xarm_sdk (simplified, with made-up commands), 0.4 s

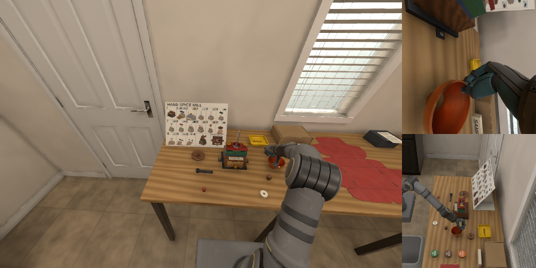R 596 -217 61, 23 -39 -89, 86 50 0, 0, tips 13 34 103, 20 43 105, 5 43 104. Base. Camera 26 163 662, 78 5 -63, 6 -100 0
arm.set_servo_cartesian([595.8, -217.2, 60.7, 180.0, 27.0, 120.2])
arm.set_gripper_position(0)
arm.move_thumb(13.0, 34.2, 103.3)
arm.move_index(19.9, 43.5, 104.6)
arm.move_middle(5.0, 43.1, 103.8)
base.move(0.0, 0.0, 0.0)

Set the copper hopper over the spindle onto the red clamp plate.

arm.set_servo_cartesian([599.8, -179.9, 141.5, 180.6, 27.3, 124.1])
arm.move_thumb(18.7, 70.3, 78.7)
arm.move_index(14.9, 24.9, 94.3)
arm.move_middle(3.4, 25.8, 92.1)
base.move(0.0, -0.1, 0.0)
